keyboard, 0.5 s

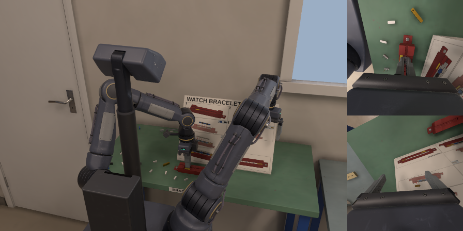R 349 705 1154, 0 100 0, -85 0 52, 110. L 36 850 1152, 3 100 -7, 29 6 95, 5. Base. Camera 887, -2 47 88, 100 3 0

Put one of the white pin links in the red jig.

L> a2 f3 w3 i1 x5
